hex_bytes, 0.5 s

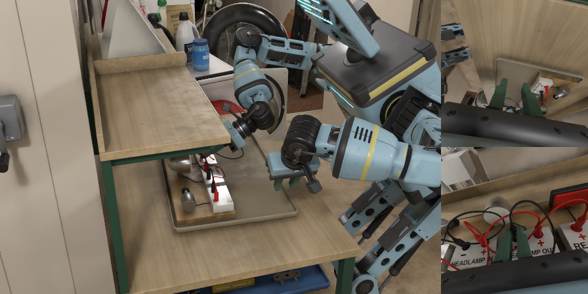R -66 742 1387, -85 49 -20, -23 0 97, 10. L 140 658 1058, -10 86 49, -98 0 -20, 28. Base. Camera 814, -1 46 89, 100 2 0

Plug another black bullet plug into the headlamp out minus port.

7BE7FE81D7F97F17F7FF4800800800800800800BF5800800800
